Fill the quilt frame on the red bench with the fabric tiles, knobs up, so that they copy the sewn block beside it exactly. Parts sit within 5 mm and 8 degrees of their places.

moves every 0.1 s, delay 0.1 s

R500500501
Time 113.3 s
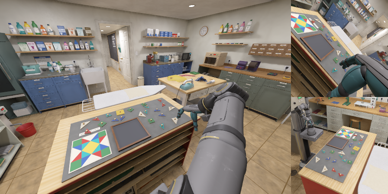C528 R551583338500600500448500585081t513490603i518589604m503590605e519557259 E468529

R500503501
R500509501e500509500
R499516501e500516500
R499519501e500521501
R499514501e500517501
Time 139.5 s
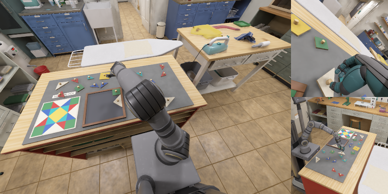C554 R466628380500600502512498599021t512523604i518556605m503556605e501554288 E486554

hold
hold
hold
R500506501
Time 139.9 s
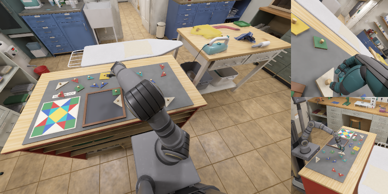C554 R467628380500600502513498599021t512523604i518556605m503556605e501555288 E486554

R500512501
R500517501
R500518501t500502500i500498500m500498500
R501515500t500501500i500499500m500499500
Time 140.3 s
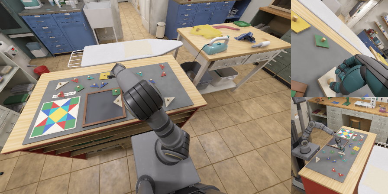C554 R466632381500600502513498599021t512523604i518556605m503556605e500555289 E486554

R501511501
Rm500499500
Rt500501500
hold
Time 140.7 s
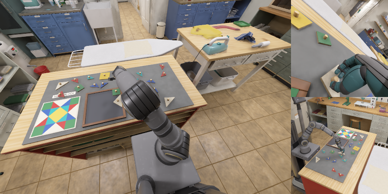C554 R466635381500600502513498599019t513524604i518555605m503555605e498557289 E486554

Rt500503500i500496500m500497500
Rt500504500m500495500
Ri500496500m500494500
Rt500504500i500496500m500494499
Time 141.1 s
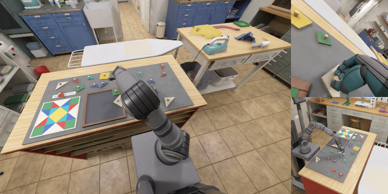C554 R466635381500600502513498599012t513527604i518552605m503551606e498557289 E486554

Ri500496500m500494499
Ri500495500m500495500
Ri500499500m501500500
hold
R500499500t500502499m500501499
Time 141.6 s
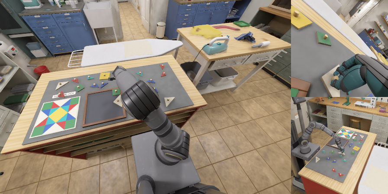C554 R466635381500600502513498599007t513528605i518549606m503546606e498557289 E486554

R500491500
R500482500
R499474499500498500500
R497472497500495500500
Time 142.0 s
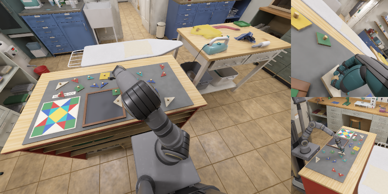C554 R466633381500600502513498599008t513528604i518550606m503548605e499556289 E486554

R492477494500490500500
R487485491500485500500
R483491488500480500500
R480495486500477500500
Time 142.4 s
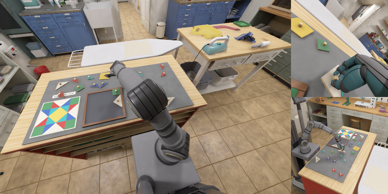C554 R464626379500600502505498600008t513528604i518550606m503548605e503553288 E486554

R478497485500475500500
R477498485500474500500
R477498485500473500500
R477498484500473501500
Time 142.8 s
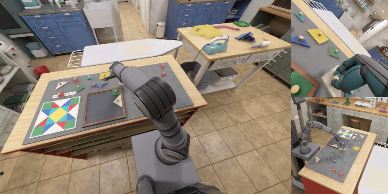C554 R457625374500600502479498598008t513528604i518550606m503548605e507551287 E486554

R477499484500474501500
R477499484500474501500
R477499484500474500500
R477500485500473500500
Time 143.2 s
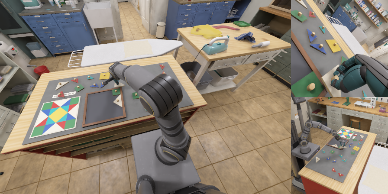C554 R450625369499600502452498588008t513528604i518550606m503548605e510550289 E486554

R477500484500473500500
R477501485500473500500
R477500484500473501500
R477501484500473501500
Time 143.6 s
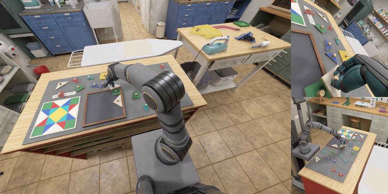C554 R443625364499600502429498571008t513528604i518550606m503548605e512551292 E486554

R477501484500473501500
R477501485500474500500
R478501486500475500500
R480501487500477500500
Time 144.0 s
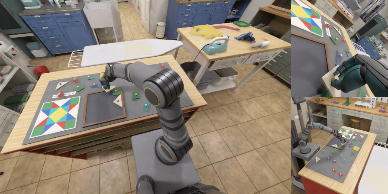C554 R435625359498600501412498548008t513528604i518550606m503548605e513552296 E486554

R484501489500481501500
R488501492500485501500
R493500495
hold
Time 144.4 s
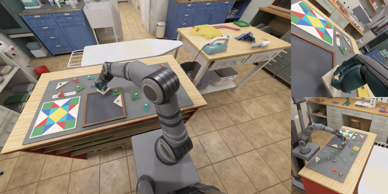C554 R430626355498600501404497527008t513528604i518550606m503548605e512554300 E486554

hold
hold
hold
R501507501498500502500
R502514501496500504500
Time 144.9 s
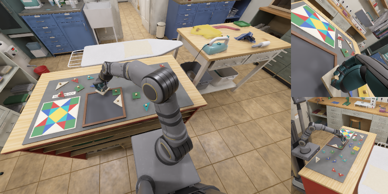C554 R428626354497600501403497523008t513528604i518550606m503548605e511555301 E486554

R502519502496500504500
R502518502
R501513502
R500510503
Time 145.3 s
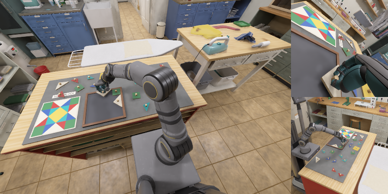C554 R429631354494600497403494523008t513528604i518550606m503548605e512556304 E486554

R500506504
R500503504t501501500
R500501503t500501500
Rt500499500i500501500m500501500
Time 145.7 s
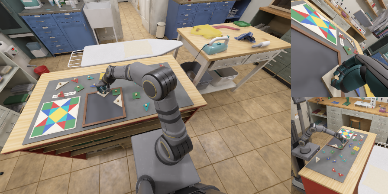C554 R428633355493600497403494523008t513528604i518550606m503548605e512557306 E486554

Rt500499500i500502500m500502500
Rt500498500i500503500m500503500
Rt500497500i500503500m500503500
Rt500495500i500506500m500507500
Rt500497500i500504500
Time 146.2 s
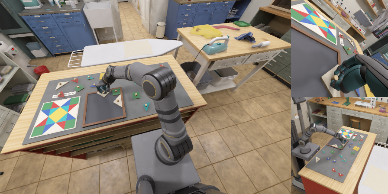C554 R428634356493600497403494523013t513526604i518553606m503550605e511558306 E486554

hold
hold
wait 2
R500493500t500499500
R500487501
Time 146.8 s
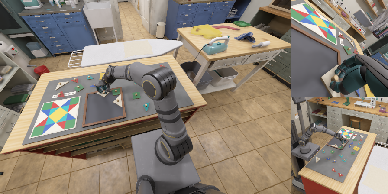C554 R428633356493600497403494523021t513523604i518557606m503556605e511558306 E486554

R501483504500502500500
R503483509500505500500
R505487516500510500500
R507490522500515500500
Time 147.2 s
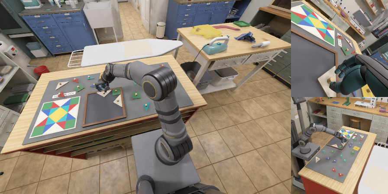C554 R428630357493600497403494525021t513522604i518557606m503556605e512557305 E486554

R510494530500520499500
R511495535500524499500
R512496539500526499500
R512497540500527499500
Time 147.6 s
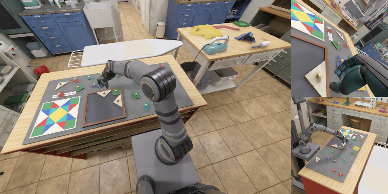C554 R431627365494600498410495542021t513522604i518557606m503556605e510557304 E486554

R513498541500527499500
R513498540500527498500
R513499540501527498500
R512499540501527498500
